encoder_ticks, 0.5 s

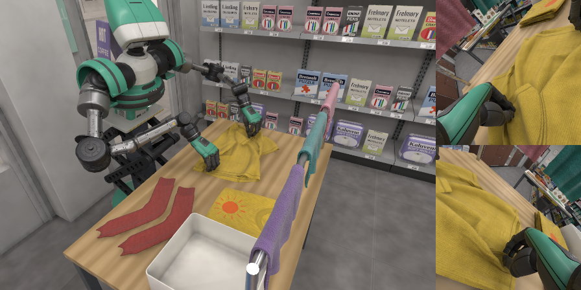R joints 57 49 -62 124 27 -82 66, 493 -121 16, 1 0 -100, 100 0 1, 0, tips 17 43 121, 21 58 124, 4 58 124, -12 56 122, -28 58 109. L joints 59 54 -55 109 53 -61 24, 553 169 22, -1 0 -100, -91 42 1, 0, tips 14 -43 125, 22 -50 126, 4 -49 125, -13 -47 122, -28 -49 109. Torso joints 172. Base. Camera 919 -850 666, -39 74 -55, 89 46 -2
2694,2602,1340,3458,2356,1111,2799,0,17,43,121,21,58,124,4,58,124,-12,56,122,-28,58,109,2714,2667,1421,3291,2647,1354,2324,0,14,-43,125,22,-50,126,4,-49,125,-13,-47,122,-28,-49,109,172,0,0,2048

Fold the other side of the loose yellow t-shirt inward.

2698,2602,1343,3461,2362,1106,2797,0,16,44,121,21,57,123,4,58,124,-12,56,122,-28,58,109,2719,2668,1424,3293,2652,1348,2323,0,16,-56,120,20,-42,123,5,-46,123,-13,-48,122,-28,-49,109,172,0,0,2048
